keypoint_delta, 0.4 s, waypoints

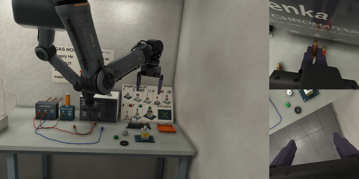R 85 203 941, -2 100 8, 98 4 -19, 94. L -277 512 1329, -1 91 41, 100 0 2, 13. Base. Camera 1373, 2 21 98, 100 -8 0

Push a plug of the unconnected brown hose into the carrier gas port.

R500500500 L501500509487500499513500500 B500500500
